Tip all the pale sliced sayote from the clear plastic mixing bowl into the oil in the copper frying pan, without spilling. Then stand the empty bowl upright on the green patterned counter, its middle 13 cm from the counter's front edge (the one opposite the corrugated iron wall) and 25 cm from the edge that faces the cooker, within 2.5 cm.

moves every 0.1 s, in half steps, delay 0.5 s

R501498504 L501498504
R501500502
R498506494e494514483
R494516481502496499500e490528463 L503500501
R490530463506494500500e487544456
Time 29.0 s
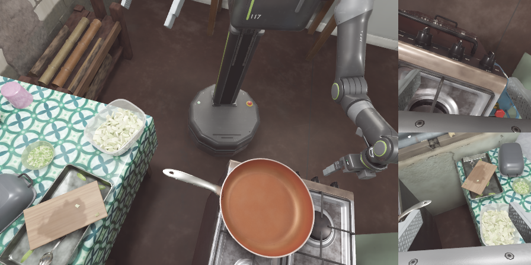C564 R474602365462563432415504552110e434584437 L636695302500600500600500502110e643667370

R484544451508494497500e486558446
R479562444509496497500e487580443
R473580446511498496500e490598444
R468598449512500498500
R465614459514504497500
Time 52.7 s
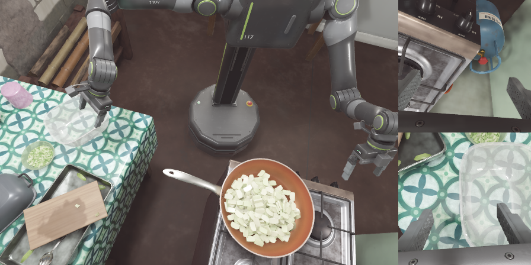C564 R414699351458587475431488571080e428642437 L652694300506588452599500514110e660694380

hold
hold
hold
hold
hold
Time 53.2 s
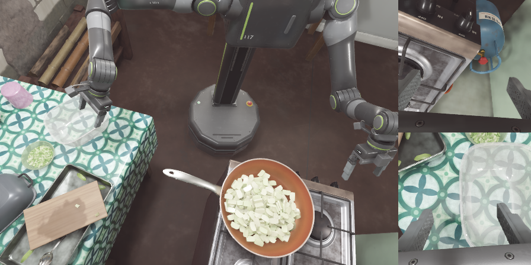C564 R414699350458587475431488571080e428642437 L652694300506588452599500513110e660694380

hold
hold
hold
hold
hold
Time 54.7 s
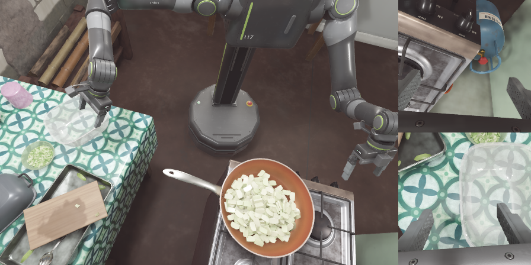C564 R414700350458587475431488571080e428642437 L652694300506588452599500513110e660694380

hold
hold
hold
hold
hold
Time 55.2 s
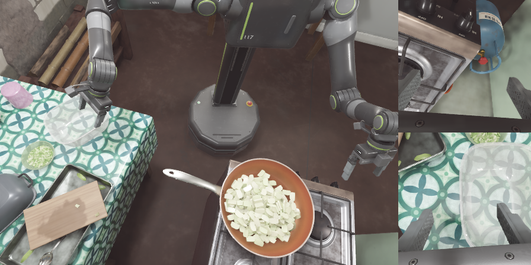C564 R414700350458587475431488571080e428642437 L652694300506588452599500513110e660694380

hold
hold
hold
hold
hold
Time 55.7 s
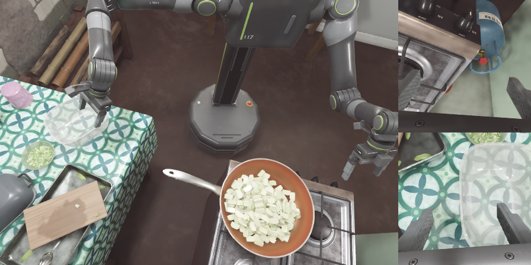C564 R414700350458587475431488571080e428642437 L652694300506588452599500513110e660694380

hold
hold
hold
hold
hold
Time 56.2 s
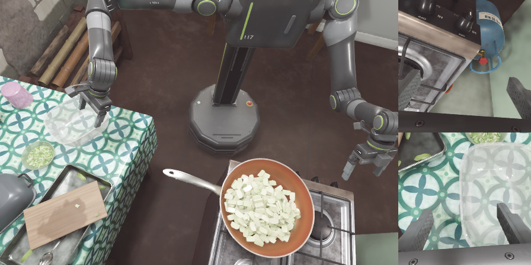C564 R414700350458587475431488571080e428642437 L652694300506588452599500513110e660694380

hold
hold
hold
hold
hold
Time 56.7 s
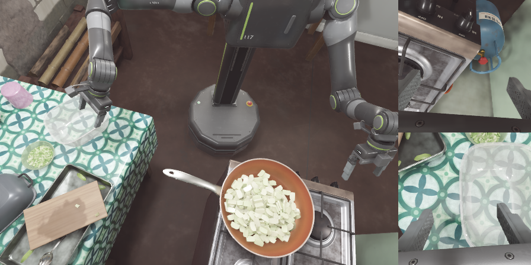C564 R414700350458587475431488571080e428642437 L652694300506588452599500513110e660694380

hold
hold
hold
hold
hold
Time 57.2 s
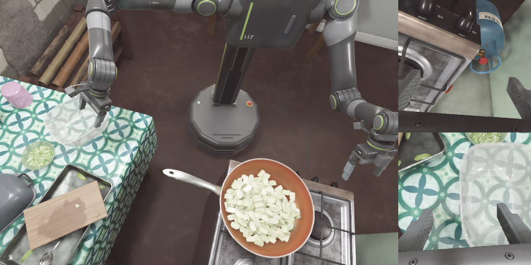C564 R414700350458587475431488571080e428642437 L652694300506588452599500513110e660694380

hold
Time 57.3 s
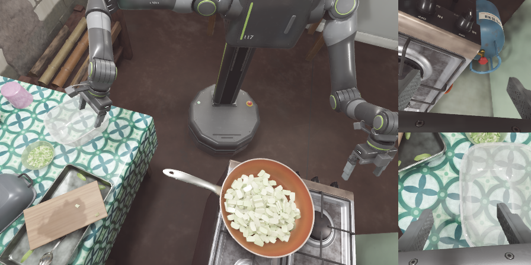C564 R414700350458587475431488571080e428642437 L652694300506588452599500513110e660694380

hold
hold
hold
hold
hold
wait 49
done
